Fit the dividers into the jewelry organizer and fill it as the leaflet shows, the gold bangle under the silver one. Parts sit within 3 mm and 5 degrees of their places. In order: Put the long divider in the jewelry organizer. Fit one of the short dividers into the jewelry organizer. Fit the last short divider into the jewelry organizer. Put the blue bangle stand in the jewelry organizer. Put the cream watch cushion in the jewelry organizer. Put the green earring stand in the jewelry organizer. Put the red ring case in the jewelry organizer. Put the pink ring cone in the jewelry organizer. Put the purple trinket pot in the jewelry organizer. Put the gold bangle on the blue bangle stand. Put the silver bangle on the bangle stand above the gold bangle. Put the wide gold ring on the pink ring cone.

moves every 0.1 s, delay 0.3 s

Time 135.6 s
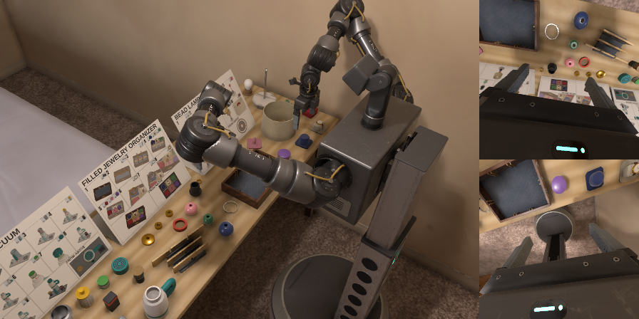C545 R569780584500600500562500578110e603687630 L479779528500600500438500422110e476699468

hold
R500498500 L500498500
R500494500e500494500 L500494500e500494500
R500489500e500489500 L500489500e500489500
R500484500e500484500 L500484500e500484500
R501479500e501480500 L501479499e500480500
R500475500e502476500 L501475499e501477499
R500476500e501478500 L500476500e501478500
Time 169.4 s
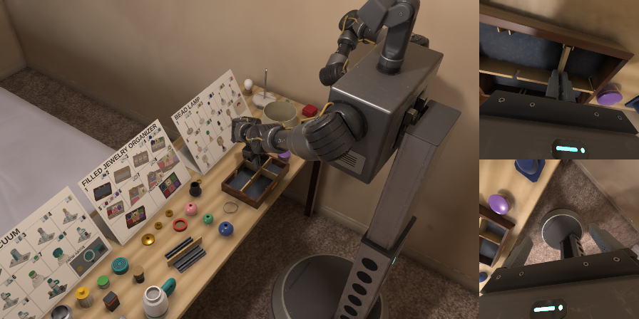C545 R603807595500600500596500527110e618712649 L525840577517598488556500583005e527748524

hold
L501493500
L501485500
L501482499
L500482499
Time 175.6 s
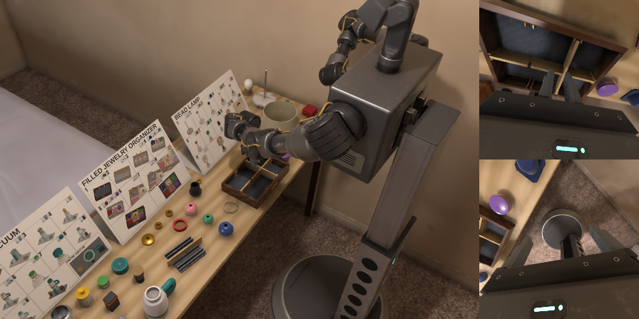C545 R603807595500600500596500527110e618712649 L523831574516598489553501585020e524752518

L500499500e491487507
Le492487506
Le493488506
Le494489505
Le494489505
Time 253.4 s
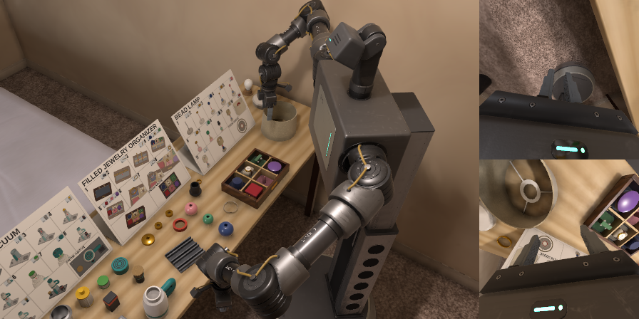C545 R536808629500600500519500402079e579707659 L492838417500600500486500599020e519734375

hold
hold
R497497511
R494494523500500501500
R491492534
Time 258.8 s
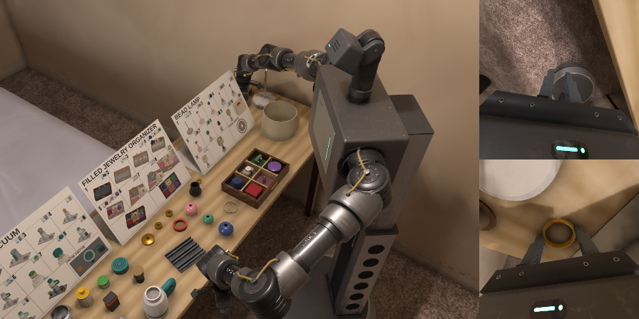C545 R506849691491600498518500402060e539744642 L492840417500600500486500599020e519736374

R508460506
R511451506
R511448504
R509447502
R509447500
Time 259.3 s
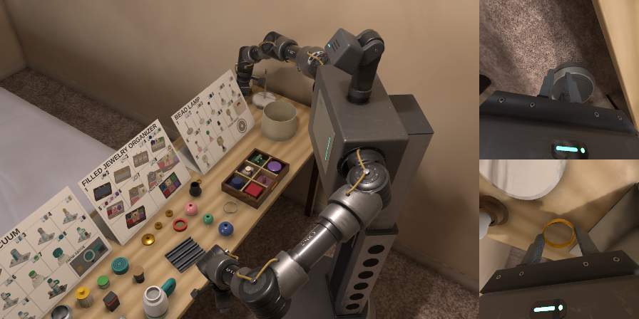C545 R508839693491600499518500402060e544732649 L492840417500600500486500599020e519736374

R509448498
R511455490
R515464480
R519479467500500500500
R521492456
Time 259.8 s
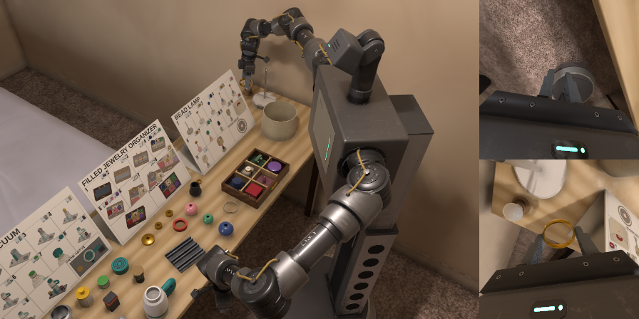C545 R513810694490600499518500402060e560713657 L492840417500600500486500599020e519736374

R519500450
R514504448
R508507447e516502498
R503509446e506504499
R496511446
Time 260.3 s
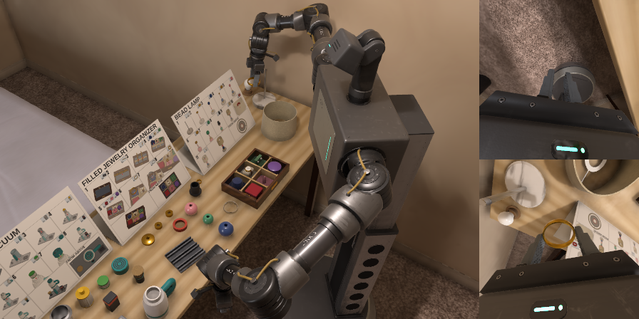C545 R523800675490600499518501402060e583710658 L492839417500600500486500599020e519736374

R492512446
R489512448
R488512449
R488513448
R488512448
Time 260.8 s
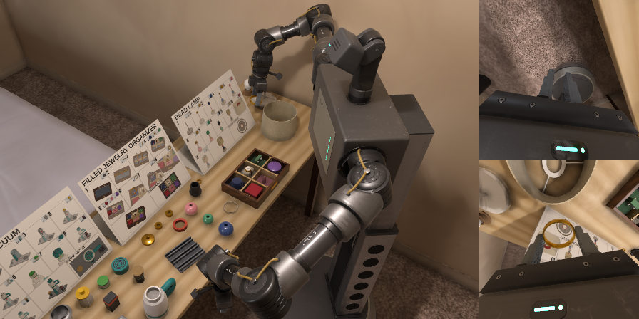C545 R523805646491600499518501402060e583710658 L492840417500600500486500599020e519736374

R488512448
R488512449
R488512449e442508483
R489512449
R488511449
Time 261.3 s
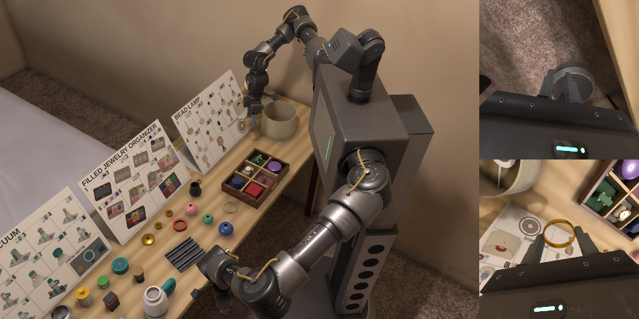C545 R517812618490600499518501402060e560712657 L492840417500600500486500599020e519736374

R489512449
R488512449
R488512449
R488512449e451514453
R489514450e456514450
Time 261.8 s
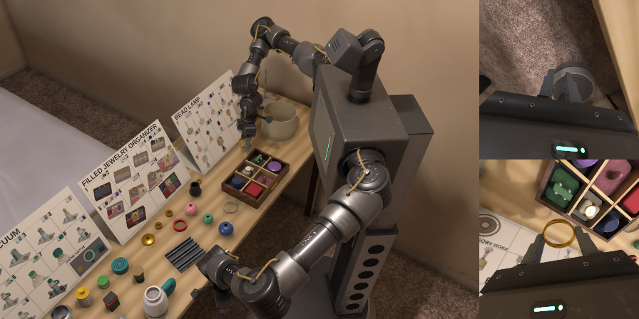C545 R510819589490600499518500402060e528719643 L492840417500600500486500599020e519736374

R490515455
R492516462
R494517476
R497517488
R499511496
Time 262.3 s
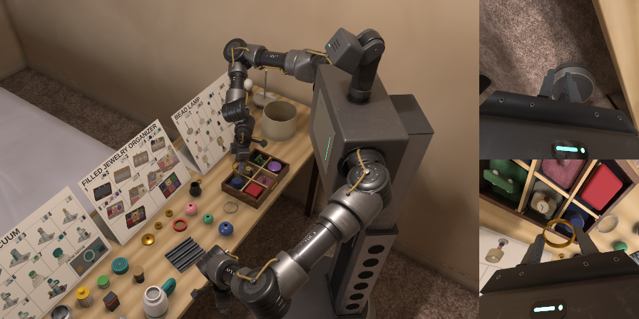C545 R504827562491600499518501402060e503728617 L492840417500600500486500599020e519736374

hold
hold
hold
hold
hold
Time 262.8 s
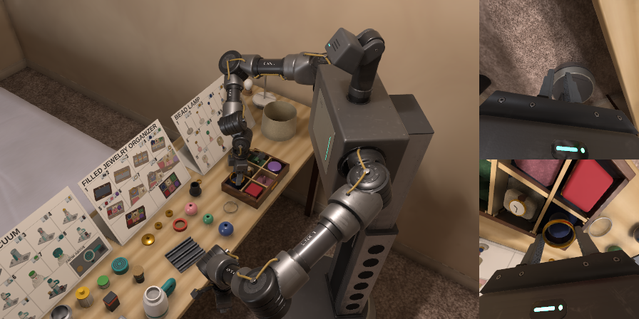C545 R502834555490600499518500402060e500734610 L492840417500600500486500599020e519736374

R501508500
R501516500500499500500
R500520500
R500520500
R501517500
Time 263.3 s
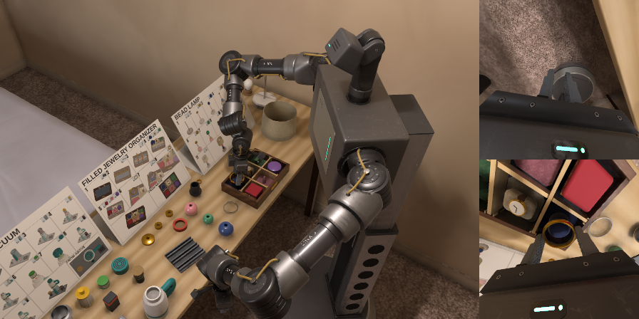C545 R502835555490600499518500402060e500735610 L492840417500600500486500599020e519736374

R500512500499500500510
R500506500499500500504
hold
hold
R500501501
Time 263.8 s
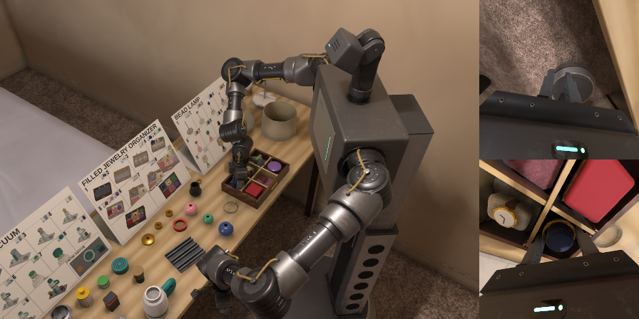C545 R503845555491600498519500402060e503742609 L492840417500600500486500599020e519736374

hold
hold
R500489500500500500500e495490500 L500488500
R500477500 L500474500
R499468496500499500500 L499465500
R499466491500498499506 L500463500
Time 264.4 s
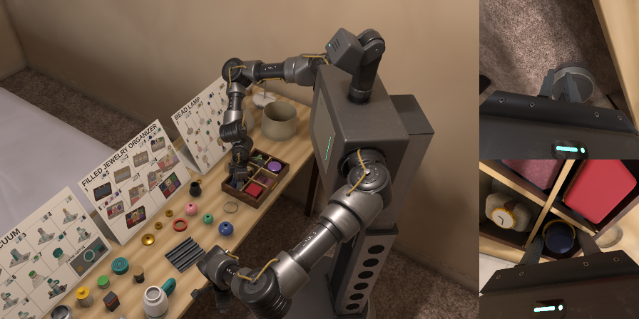C545 R503844555491600498519500402064e503742609 L492839417500600500486500599020e519736374

R495471478501494498500 L499468500
R491481466502490496511 L497478500
R489492458502488495500 L497489500
R489500456502488496504
R491508462501490497500 L500500500
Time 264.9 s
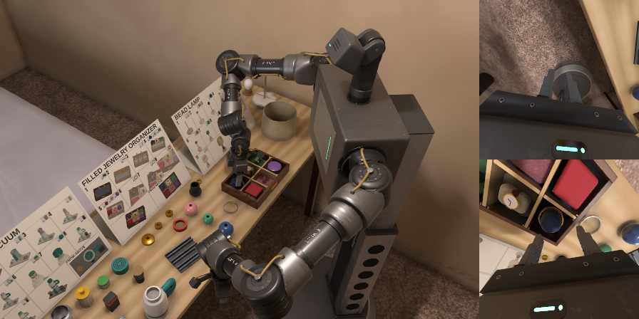C545 R501829549492600498525500403073e497731605 L492821417500600500486500599020e520727370

R494514471501492497500e493507466
R496518484
R498517494500498500500
R500511499
hold
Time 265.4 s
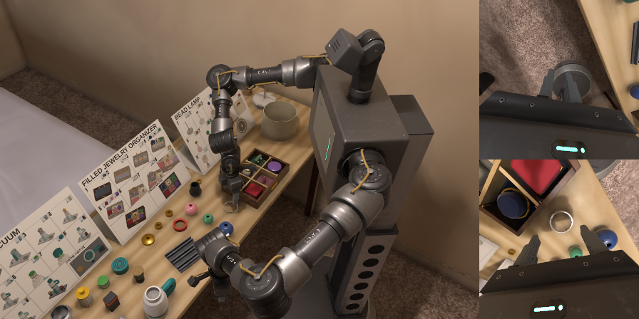C545 R496832529500600500543501410079e489732583 L491820417500600500486500599020e519725370

hold
hold
R501510500
R502520501
R502525501
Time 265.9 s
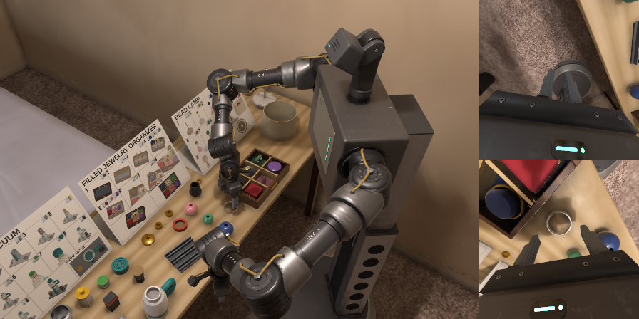C545 R496836528500600500544500410079e490735580 L491820417500600500486500599020e519725370

R500524500
R500519500
R500513500
hold
R501502501
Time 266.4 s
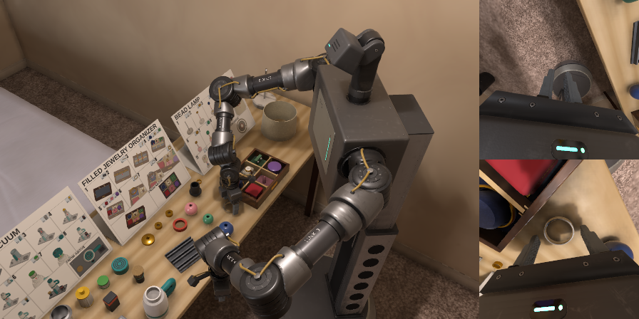C545 R497847528500600500544500410079e492742579 L491820417500600500486500599020e519725370

R500500501500500500477
R500500500
hold
hold
hold
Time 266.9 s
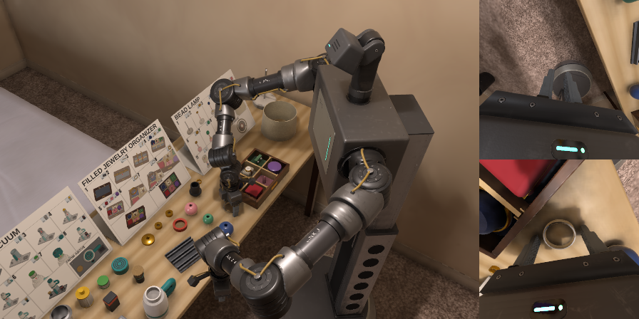C545 R497849529500600500544500410075e493745579 L491820417500600500486500599020e519725370

hold
R501487500500500500496
R501473500
R500463502
R501459505500501499500e492471509
R504461515500504499500e495471517
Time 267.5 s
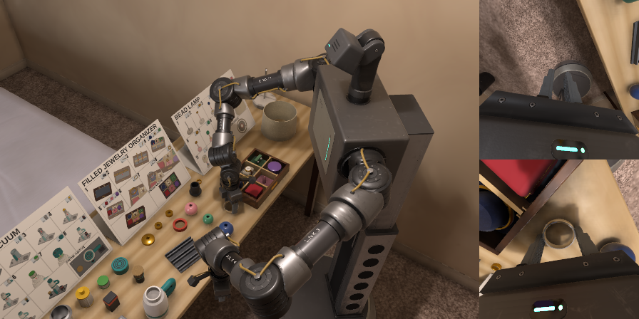C545 R497845528499600500544500410059e492743579 L491820417500600500486500599020e519725370

R507469527500508499500e501476528
R510481539500511500500
R512494547500513500500
R511506544500512500500
R508513536500510500500
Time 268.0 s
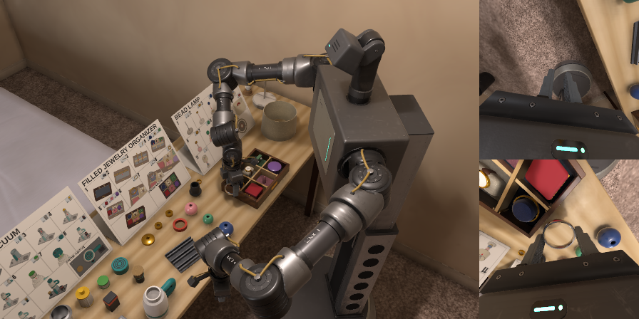C545 R499826537500600500536500407059e490729588 L491820417500600500486500599020e519725370

R505518521500506499500
R502519508
R501512502501501500500
hold
hold
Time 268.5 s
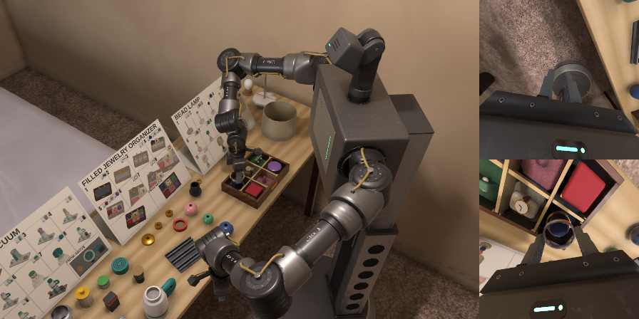C545 R503832555500600500519500402059e498731608 L491820417500600500486500599020e519725370

hold
R500506500
R500513500
R500516500
R499515500
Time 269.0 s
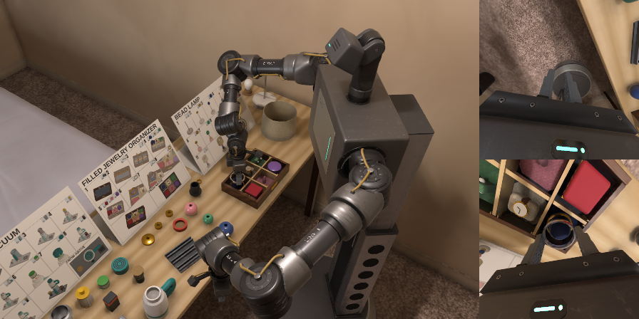C545 R503834555500600500518500402059e499733608 L491820417500600500486500599020e519725370

R500512500
R500509500499500500510
R501505500499500500505
hold
hold
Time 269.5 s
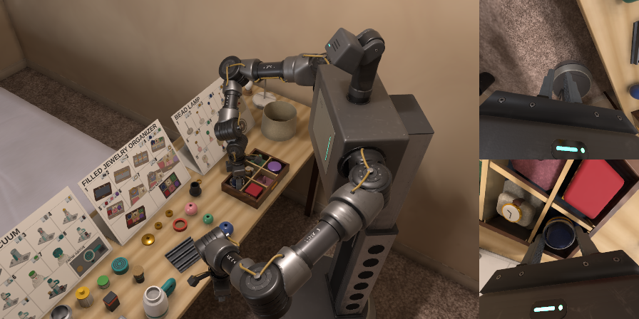C545 R503842555500600500519500402059e500738607 L491820417500600500486500599020e519725370

hold
hold
R500488500e496490500
R499476500500499500500
R494470501500493500497
R488471502500486500500
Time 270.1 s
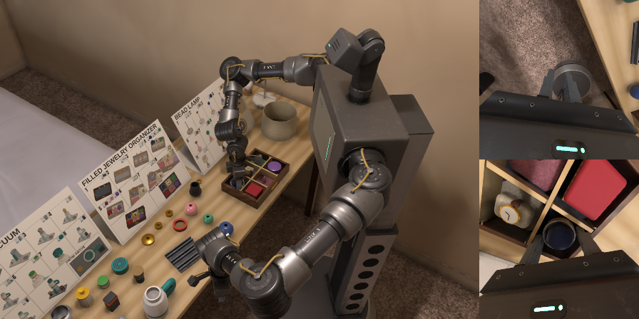C545 R503842555500600500518500402064e501739608 L491820417500600500486500599020e519725370

R480478504501477500500
R474487506501471500494
R470493507500468500500
R470496506500468500497e496487498
R470498507500467500500e495488495
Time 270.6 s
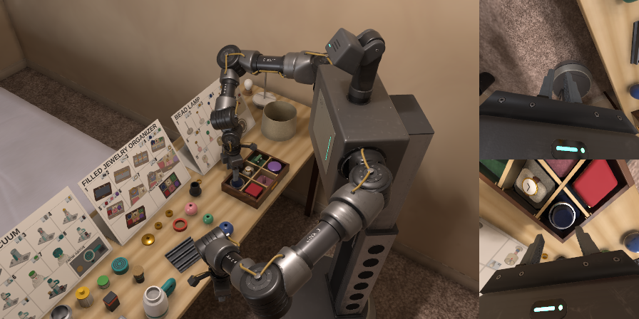C545 R498829556500600500538500408061e498728609 L491820417500600500486500599020e519725370

R470499506500467500497e495490494
R470500506500466500500e495492493
R471501506500467500496e494491491
R470503506500467501500
R471504506500468501500
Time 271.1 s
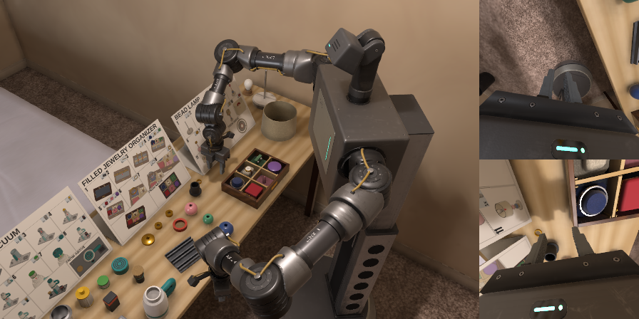C545 R480827560500600500588500453049e496721607 L491820417500600500486500599020e519725370

R475509506500472500500
R479513504500477500500e498513491
R487517503500485501500
R496518502500494501497
R500511501500499500497
